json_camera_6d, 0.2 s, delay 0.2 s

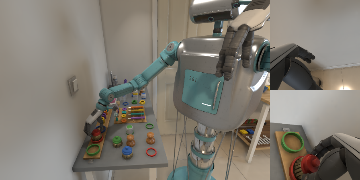R -224 241 795, 5 93 36, -81 25 -53, 44, tips 16 16 124, 24 75 125, 7 75 125. L 224 -50 308, 5 93 37, 82 -25 52, 96, tips 15 12 123, 21 -106 124, 4 -106 125. Base. Camera 570, -5 -93 -37
{"right": {"position": [-0.224, 0.241, 0.795], "rotation": [0.587, 0.263, -0.766, -0.808, 0.252, -0.533], "gripper": 0.044, "thumb": [0.016, 0.016, 0.124], "index": [0.024, 0.075, 0.125], "middle": [0.007, 0.075, 0.125]}, "left": {"position": [0.224, -0.050, 0.308], "rotation": [-0.571, -0.276, 0.774, 0.820, -0.250, 0.515], "gripper": 0.096, "thumb": [0.015, 0.012, 0.123], "index": [0.021, -0.106, 0.124], "middle": [0.004, -0.106, 0.125]}, "base": [0.000, 0.000, 0.000]}

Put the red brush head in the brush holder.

{"right": {"position": [-0.224, 0.257, 0.801], "rotation": [0.586, 0.263, -0.766, -0.809, 0.251, -0.532], "gripper": 0.030, "thumb": [0.016, 0.030, 0.122], "index": [0.023, 0.069, 0.124], "middle": [0.007, 0.067, 0.124]}, "left": {"position": [0.224, -0.050, 0.308], "rotation": [-0.571, -0.276, 0.774, 0.820, -0.251, 0.515], "gripper": 0.096, "thumb": [0.015, 0.012, 0.123], "index": [0.021, -0.106, 0.124], "middle": [0.004, -0.106, 0.125]}, "base": [0.000, 0.000, 0.000]}
